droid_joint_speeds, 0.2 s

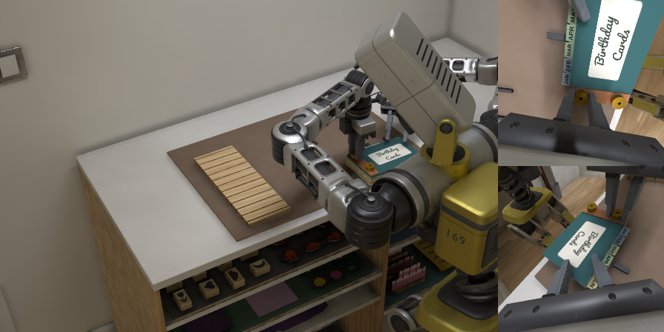R joints 90 68 -99 91 -39 91 -103, 363 -254 55, -42 67 -61, 85 53 0, 37. L joints 93 -8 -87 76 92 -94 157, 391 -121 59, 0 0 -100, -95 30 0, 24. Torso joints 300. Base. Camera -652 1076 1172, 63 -50 -59, -65 -76 -5

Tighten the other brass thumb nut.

[0.00, 0.00, 0.00, 0.00, 0.00, 0.00, 0.00, 0.67, 0.04, 0.01, -0.04, 0.02, 0.04, 0.03, -0.55, 0.85, -0.002, 0.000, 0.000, 0.00]
